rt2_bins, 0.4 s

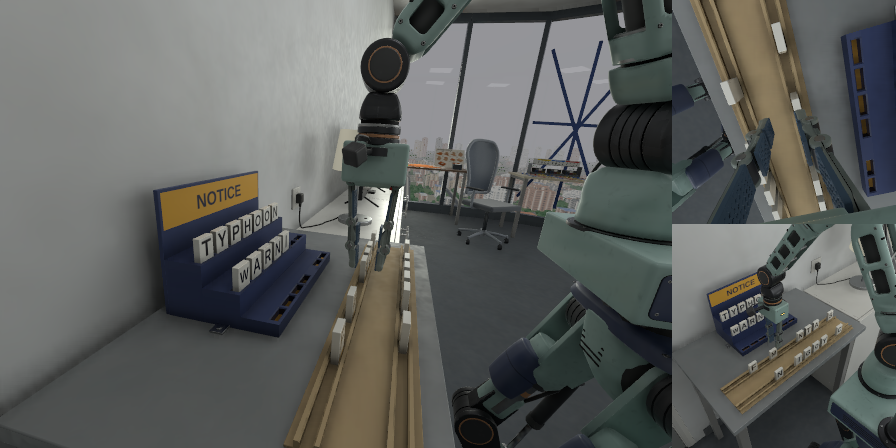R 427 74 127, 0 0 -100, 100 -2 0, 30. Base. Camera 392 544 312, 18 -94 -28, -98 -21 6

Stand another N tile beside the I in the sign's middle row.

0 80 160 107 128 128 128 200 128 128 128
